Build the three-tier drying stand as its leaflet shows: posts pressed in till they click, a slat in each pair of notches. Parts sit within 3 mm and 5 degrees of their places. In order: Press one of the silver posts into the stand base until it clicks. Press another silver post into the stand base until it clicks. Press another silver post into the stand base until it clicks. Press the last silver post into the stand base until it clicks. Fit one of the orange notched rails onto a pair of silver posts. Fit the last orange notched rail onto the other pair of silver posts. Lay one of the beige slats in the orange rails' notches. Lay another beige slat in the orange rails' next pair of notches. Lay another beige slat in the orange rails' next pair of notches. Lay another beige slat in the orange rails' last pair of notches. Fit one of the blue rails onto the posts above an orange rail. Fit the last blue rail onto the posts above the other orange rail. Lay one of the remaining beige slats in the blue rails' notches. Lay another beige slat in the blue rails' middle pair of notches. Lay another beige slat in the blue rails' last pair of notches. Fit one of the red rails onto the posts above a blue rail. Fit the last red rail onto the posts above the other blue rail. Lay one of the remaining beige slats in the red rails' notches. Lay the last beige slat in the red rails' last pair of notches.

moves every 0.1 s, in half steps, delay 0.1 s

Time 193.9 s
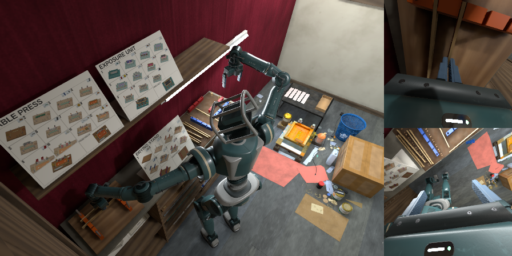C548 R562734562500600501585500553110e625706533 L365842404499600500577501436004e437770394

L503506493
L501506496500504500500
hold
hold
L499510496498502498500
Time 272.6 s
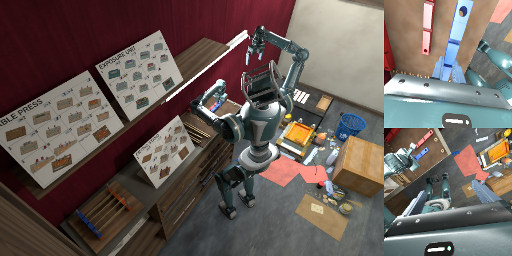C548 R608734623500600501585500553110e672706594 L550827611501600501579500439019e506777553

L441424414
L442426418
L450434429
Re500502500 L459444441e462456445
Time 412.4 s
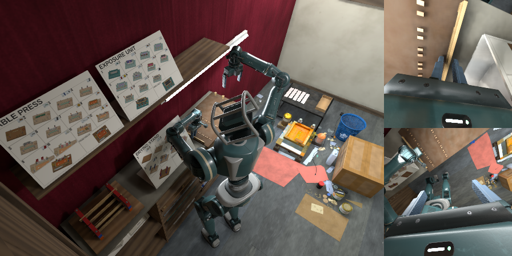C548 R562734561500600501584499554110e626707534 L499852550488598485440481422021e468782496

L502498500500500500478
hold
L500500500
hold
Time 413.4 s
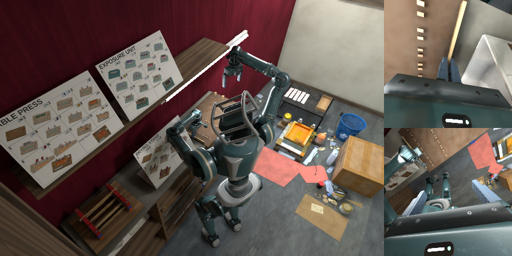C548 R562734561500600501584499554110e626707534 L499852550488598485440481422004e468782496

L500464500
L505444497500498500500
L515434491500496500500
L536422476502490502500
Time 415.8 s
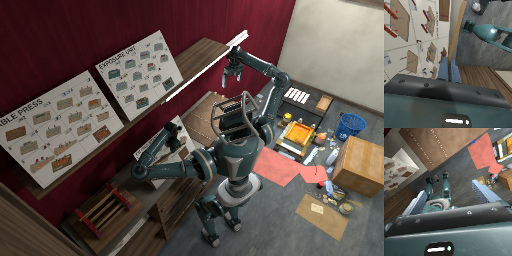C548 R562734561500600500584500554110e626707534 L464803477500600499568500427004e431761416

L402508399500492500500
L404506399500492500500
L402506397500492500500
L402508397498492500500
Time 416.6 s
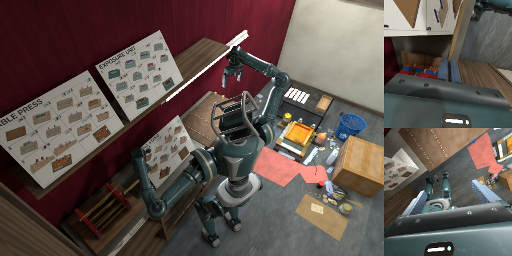C548 R562734561500600501584500554110e626707534 L424807436501600500576500436004e455771372

L392514407
L386514411
L385516415
L386518419
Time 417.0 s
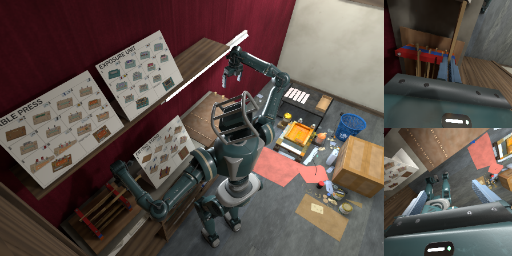C548 R562734561500600501584500554110e626707534 L401809417501600501577500437004e458770370

L391520422
L407524435
L431530451
L459536469
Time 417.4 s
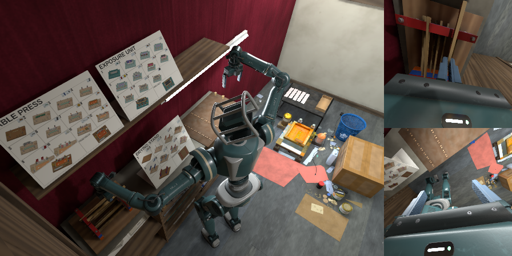C548 R562734561500600501584500554110e626707534 L381813403501600500577500437004e451768376

L480536484
L493522493
hold
hold
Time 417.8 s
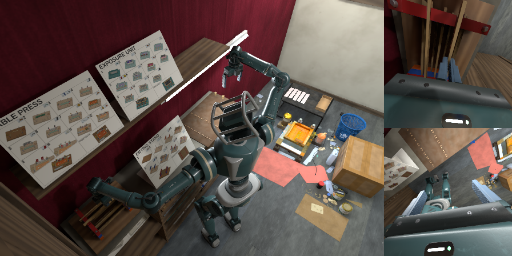C548 R562734561500600501584500554110e626707534 L377819400500600500577500436004e448768379

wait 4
L500512500
L500524500e502508498
L500526498
L500522500
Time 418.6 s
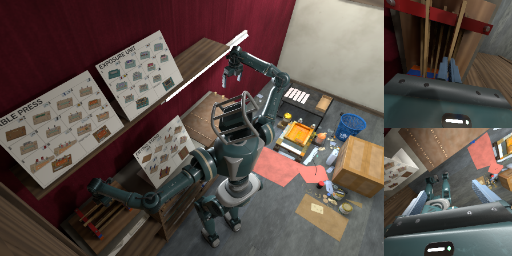C548 R562734561500600501584499553110e625708533 L377821399500600499577500436004e449768379

L500520500
L500522500
L500522500
L500526500
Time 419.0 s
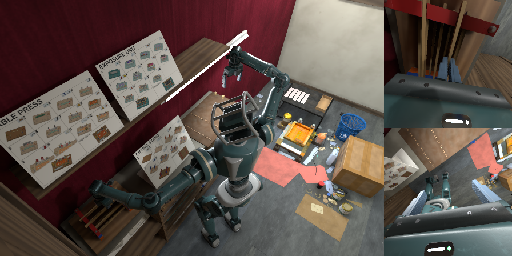C548 R562734561500600501584500554110e625708533 L377825399500600499577500436004e449769379

hold
L500504500
hold
hold
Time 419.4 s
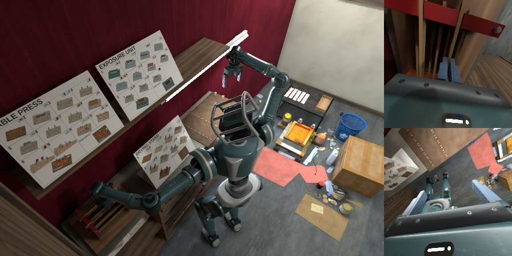C548 R562734561500600501584500554110e625708533 L377829399500600500577500436004e449769379

L500500500500500500514
hold
hold
hold
hold
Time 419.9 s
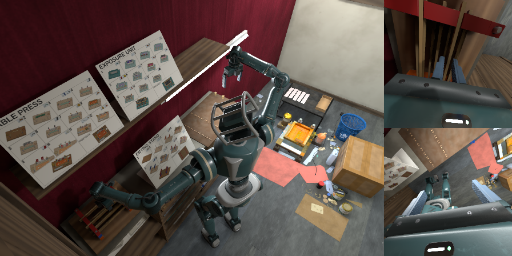C548 R562734561500600501584499554110e625708533 L377829399500600500577500436018e449769379

hold
Re505490503 L500482500e500486500
L502462500500500500504
L511444502
L527436505500500500516
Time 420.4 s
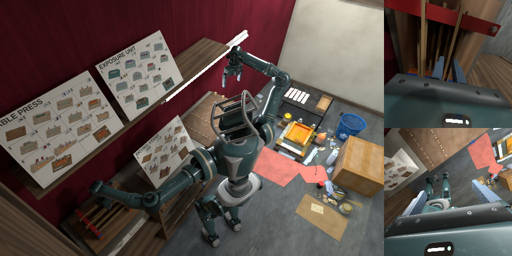C548 R562734561500600501584499554110e626706534 L377825399500600500577500436022e449767378

L560438513
L589450517498500500523
L604456520e563502447
L608460519500500498522
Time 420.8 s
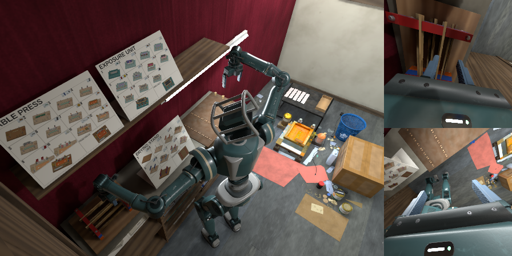C548 R562734561500600501584499554110e626707534 L388813402499600499577500436047e456766371

L606460520e561484459
L606460522502500498520e562456465
L602462520e564444471
L591466518500500498509e553460479
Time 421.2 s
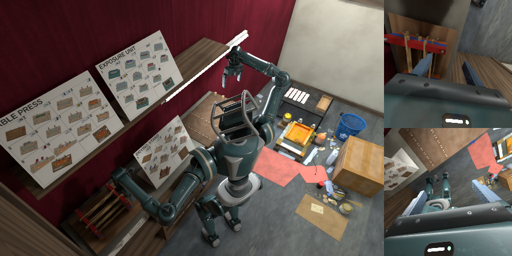C548 R562734561500600501584499554110e626707534 L411804406499600499577500436078e470762362

L568474515
L545484509
L522494506
hold
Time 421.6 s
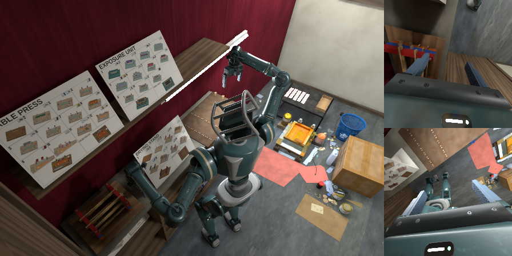C548 R562734561500600501584499554110e626707534 L425798409499600498577500436087e478757358

hold
hold
hold
hold
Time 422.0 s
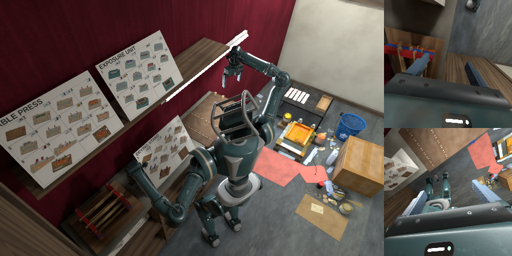C548 R562734561500600501584499554110e626707534 L426798410500600499577500436087e479757358

hold
hold
hold
hold
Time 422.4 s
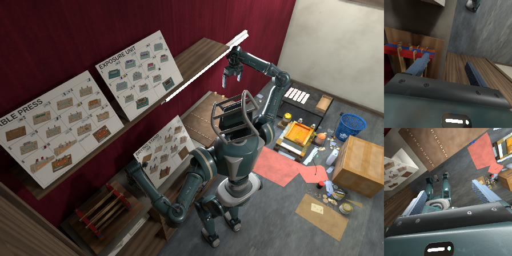C548 R562734561500600501584499554110e626707534 L426798410500600499577500436087e479757358

done
